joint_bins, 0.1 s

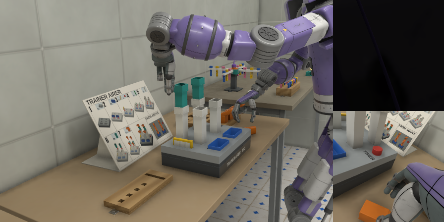R joints 3 52 -37 130 6 -49 60, 289 -127 85, -3 27 -96, 99 13 1, 44, tips 15 17 125, 23 76 126, 6 76 125, -10 40 66. L joints 84 48 -40 52 95 -100 -78, 531 366 332, 0 0 -100, -19 98 0, 20, tips 15 -29 124, 23 -64 126, 6 -64 125, -10 -40 66. Torso joints 499. Base. Camera 299 1413 563, 22 -94 -27, -98 -22 -4

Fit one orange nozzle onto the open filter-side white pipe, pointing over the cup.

128 134 126 117 143 154 128 117 128 128 128 128 128 128 128 128 128 128 128 128 128 128 128 128 128 128 128 54 128 128 128 128 128 128 128 128 128 128 128 128 128 128 128 128
